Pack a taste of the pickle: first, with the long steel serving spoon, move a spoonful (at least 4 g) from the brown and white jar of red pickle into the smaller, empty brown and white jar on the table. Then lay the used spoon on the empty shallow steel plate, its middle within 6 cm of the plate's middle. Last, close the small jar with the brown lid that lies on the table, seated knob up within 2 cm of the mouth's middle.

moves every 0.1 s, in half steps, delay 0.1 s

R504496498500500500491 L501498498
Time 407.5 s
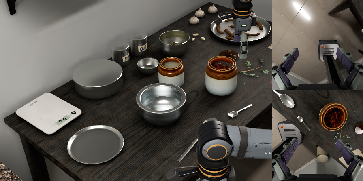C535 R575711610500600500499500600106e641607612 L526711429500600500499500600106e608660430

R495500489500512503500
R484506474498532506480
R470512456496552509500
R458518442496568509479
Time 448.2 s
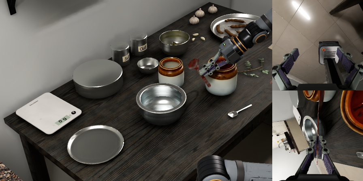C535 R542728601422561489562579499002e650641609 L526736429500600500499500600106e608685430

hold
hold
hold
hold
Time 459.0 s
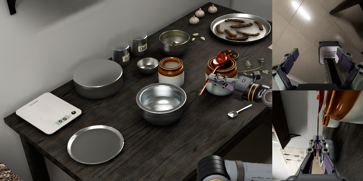C535 R550733598420499560506599510002e662687559 L526736429500600500499500600106e608685430

hold
hold
hold
hold
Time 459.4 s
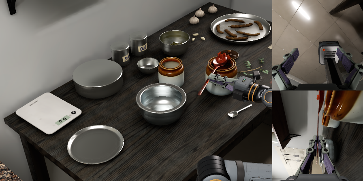C535 R550733598420499560506599510002e662687559 L526736429500600500499500600106e608685430

hold
hold
hold
hold
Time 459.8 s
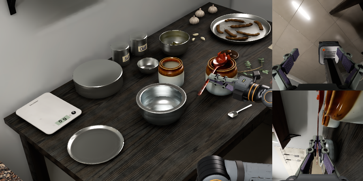C535 R550733598420499560506599510002e662687559 L526736429500600500499500600106e608685430

hold
hold
hold
hold
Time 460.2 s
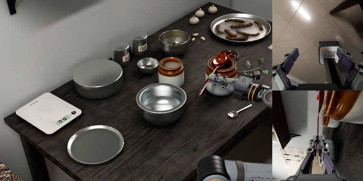C535 R550733598420499560506599510002e662687559 L526736429500600500499500600106e608685430

hold
hold
hold
hold
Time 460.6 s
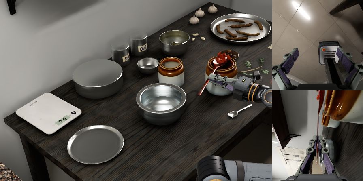C535 R550733598420499560506599510002e662687559 L526736429500600500499500600106e608685430

hold
hold
hold
hold
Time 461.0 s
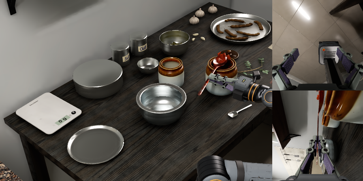C535 R550733598420499560506599510002e662687559 L526736429500600500499500600106e608685430

hold
hold
hold
hold
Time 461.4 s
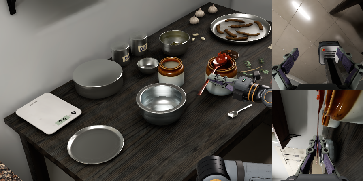C535 R550733598420499560506599510002e662687559 L526736429500600500499500600106e608685430

hold
hold
hold
hold
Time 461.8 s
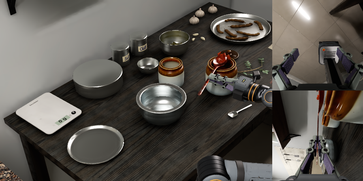C535 R550733598420499560506599510002e662687559 L526736429500600500499500600106e608685430

hold
hold
hold
hold
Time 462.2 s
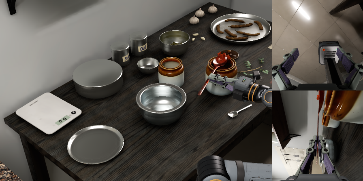C535 R550733598420499560506599510002e662687559 L526736429500600500499500600106e608685430

hold
hold
hold
hold
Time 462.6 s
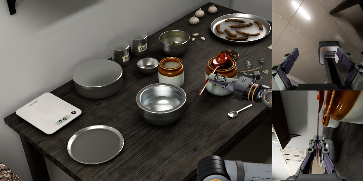C535 R550733598420499560506599510002e662687559 L526736429500600500499500600106e608685430

hold
hold
hold
hold
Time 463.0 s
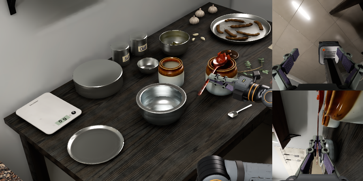C535 R550733598420499560506599510002e662687559 L526736429500600500499500600106e608685430

hold
hold
hold
R498486499502500497500
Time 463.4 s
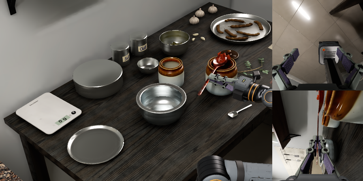C535 R550733598420499560506599510002e662687559 L526736429500600500499500600106e608685430

R494474495504500495500
R489464495503500492500
R490464493503500492500
R492472494
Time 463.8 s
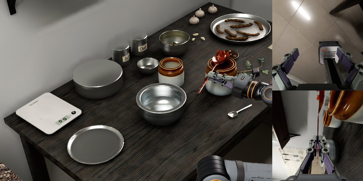C535 R549730597420501560509599511002e663686560 L526736429500600500499500600106e608685430

hold
hold
hold
hold
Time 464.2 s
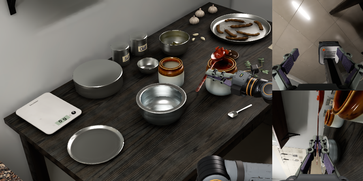C535 R548727597420502560511599512002e664686561 L526736429500600500499500600106e608685430

hold
hold
hold
hold
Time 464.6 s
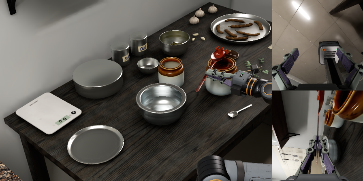C535 R548727597420502560511599512002e664686561 L526736429500600500499500600106e608685430

hold
hold
hold
hold
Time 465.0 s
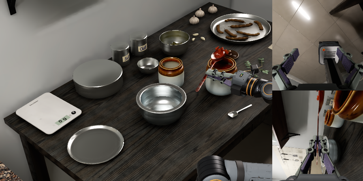C535 R548727597420502560511599512002e664686561 L526736429500600500499500600106e608685430

hold
hold
hold
hold
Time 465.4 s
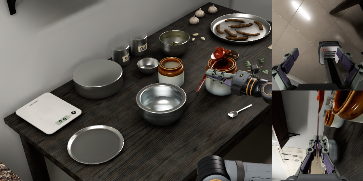C535 R548727597420502560511599511002e664686561 L526736429500600500499500600106e608685430

hold
hold
hold
hold
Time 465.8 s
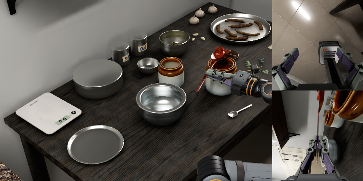C535 R548727597420502560511599512002e664686561 L526736429500600500499500600106e608685430

hold
hold
hold
hold
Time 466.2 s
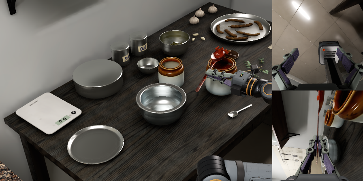C535 R548727597420502560511599511002e664686561 L526736429500600500499500600106e608685430

hold
hold
hold
hold
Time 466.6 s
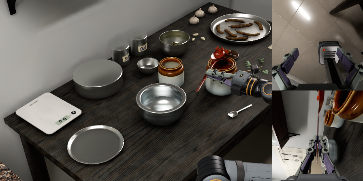C535 R548727597420502560511599512002e664686561 L526736429500600500499500600106e608685430

hold
hold
hold
hold
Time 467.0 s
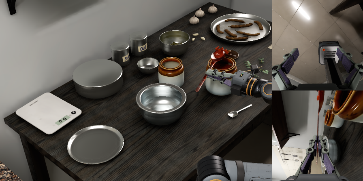C535 R548727597420502560511599512002e664686561 L526736429500600500499500600106e608685430

hold
hold
hold
hold
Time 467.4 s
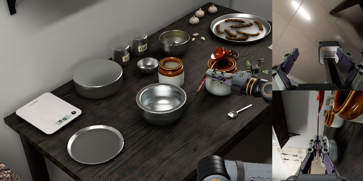C535 R548727597420502560511599511002e664686561 L526736429500600500499500600106e608685430

hold
hold
hold
hold
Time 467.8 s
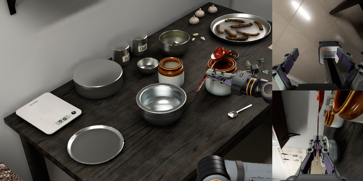C535 R548727597420502560511599512002e664686561 L526736429500600500499500600106e608685430

hold
hold
hold
R488498503
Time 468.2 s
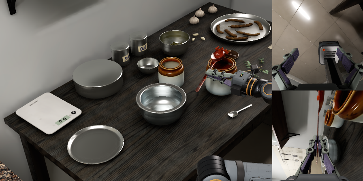C535 R548727597420502560511599512002e664686561 L526736429500600500499500600106e608685430

R470498508
R450498511
R439498512
R433498513
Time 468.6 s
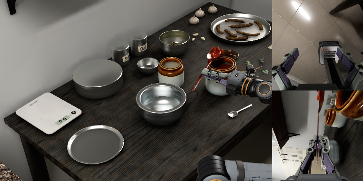C535 R543727598420501560510599512002e661687561 L526736429500600500499500600106e608685430

R431498514
R431496514
R431498514
R431498514
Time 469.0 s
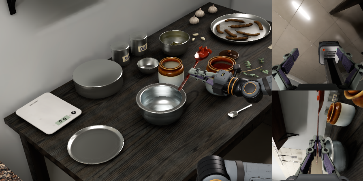C535 R531727601420501560510599512002e650689560 L526736429500600500499500600106e608685430

R431498514
R431498514
R431498514
R431498514
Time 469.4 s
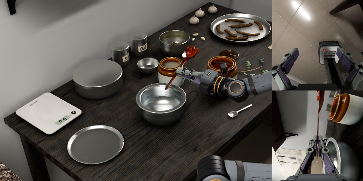C535 R518728603420501560510599512002e636690559 L526736429500600500499500600106e608685430

R431498514
R431498514
R432496512
R437496511
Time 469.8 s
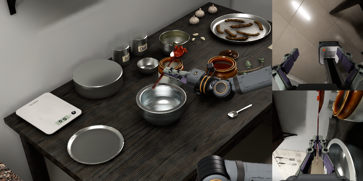C535 R508728606420501560510599512002e626689559 L526736429500600500499500600106e608685430

R446496510
R465496507
hold
hold
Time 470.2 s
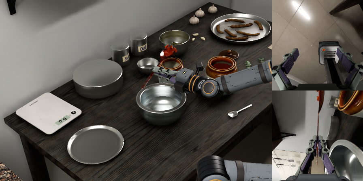C535 R499728607420501560511599512002e614685558 L526737429500600500499500600106e608685430

hold
hold
hold
hold
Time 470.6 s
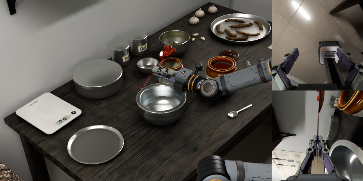C535 R499728607420502560511599511002e613685558 L527736429500600500499500600106e608685430

hold
hold
R500492497491502506500
R495488496481504513500
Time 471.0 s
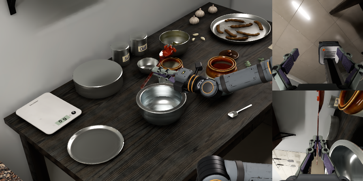C535 R499728607420502560511599511002e613685558 L526736429500600500499500600106e608685430

R492484497471506519500
R492480497468506524500
R494478501466506527500
R496478502464506528500
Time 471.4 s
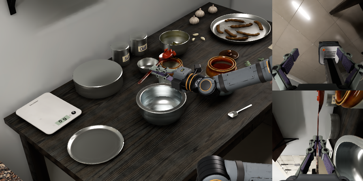C535 R498726607421503562501600496002e613685557 L526736429500600500499500600106e608685430

R500474507463508527500
R502468511463508527500
R504462515463508527500
R506458519462508529500
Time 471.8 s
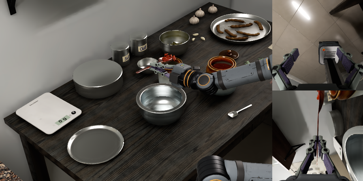C535 R497722608423505564485596475002e613685558 L526736429500600500499500600106e608685430

R510456524462508529500
R513454527462508529500
R514456528463508530500
R518456530463508530500
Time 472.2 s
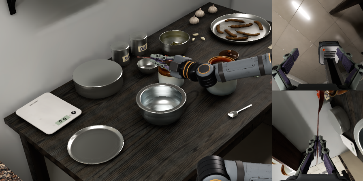C535 R498716613425508566469584456002e616685561 L526736429500600500499500600106e608685430

R519458531464508528500
R521460533466508527500
R522462534467508528500
R524466535467508528500
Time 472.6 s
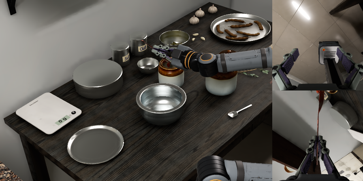C535 R501710618427510567455568442002e620685565 L526736429500600500499500600106e608685430

R527468537467508528500
R527470537470508528500
R532472538470508528500
R532476538470508528500
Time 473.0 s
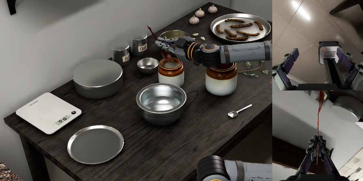C535 R505706624428511569444548433002e624683571 L526736429500600500499500600106e608685430

R534480538470508528500
R534480538470508528500
R537484537472508529500
R535486533473508527500
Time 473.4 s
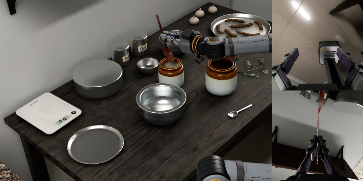C535 R510703630429512569435527429002e629681578 L526736429500600500499500600106e608685430

R525492523481506519500
hold
R508494503496502505500
hold
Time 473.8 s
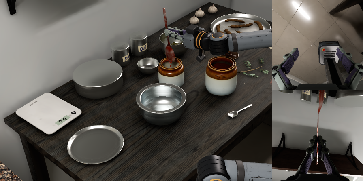C535 R513702634430513570431512429002e632678582 L526736430500600500499500600106e608685430

hold
hold
hold
hold
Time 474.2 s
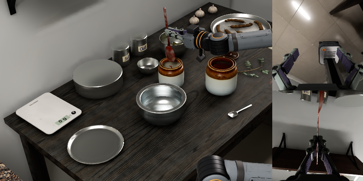C535 R513702634430513570431512429002e632678582 L526736429500600500499500600106e608685430

hold
hold
hold
hold
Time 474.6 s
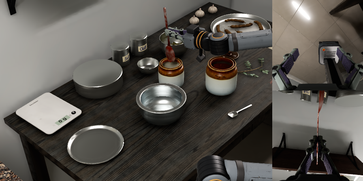C535 R513702634430513570431512429002e632678582 L526736430500600500499500600106e608685430

hold
hold
hold
hold
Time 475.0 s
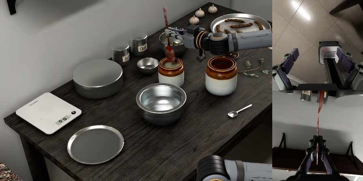C535 R513702634430513570431512429002e632678582 L526736430500600500499500600106e608685430

hold
hold
hold
R501496498
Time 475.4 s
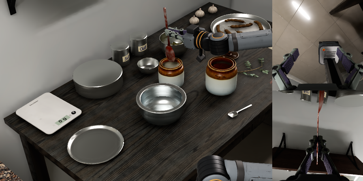C535 R513702634430513570431512429002e632678582 L526736430500600500499500600106e608685430

hold
hold
hold
hold
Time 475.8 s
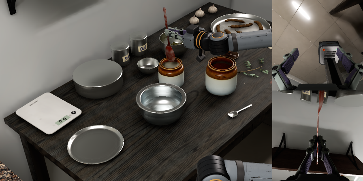C535 R513702634430513570431512429002e632678582 L526736430500600500499500600106e608685430

hold
hold
hold
hold
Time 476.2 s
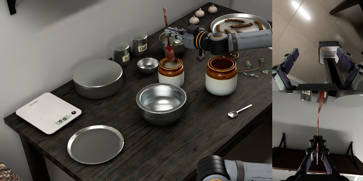C535 R513702634430513570431512429002e632678582 L526736429500600500499500600106e608685430

hold
hold
hold
hold
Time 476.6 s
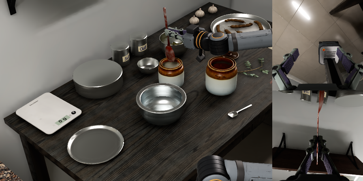C535 R513702634430513570431512429002e632678582 L526736429500600500499500600106e608685430

hold
hold
hold
hold
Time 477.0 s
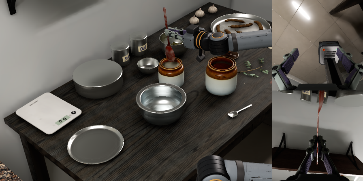C535 R513702634430513570431512429002e632678582 L526736429500600500499500600106e608685430

hold
hold
hold
hold
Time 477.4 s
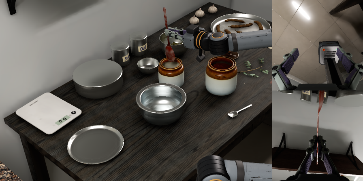C535 R513702634430513570431512429002e632678582 L526736429500600500499500600106e608685430

hold
hold
hold
hold
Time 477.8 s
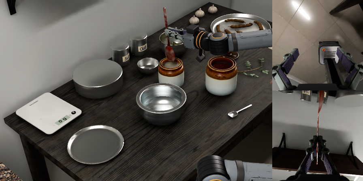C535 R513702634430513570431512429002e632678582 L526736429500600500499500600106e608685430

hold
hold
hold
hold
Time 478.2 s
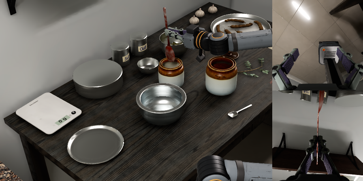C535 R513702634430513570431512429002e632678582 L526736429500600500499500600106e608685430

hold
hold
hold
hold
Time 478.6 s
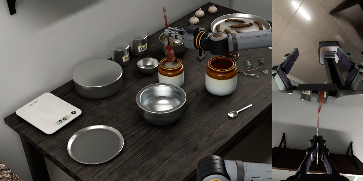C535 R513702634430513570431512429002e632678582 L526736429500600500499500600106e608685430

hold
hold
hold
hold
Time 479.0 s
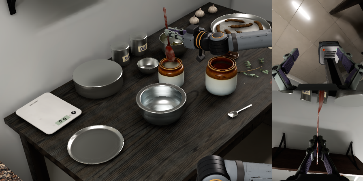C535 R513702634430513570431512429002e632678582 L526736429500600500499500600106e608685430

hold
hold
hold
hold
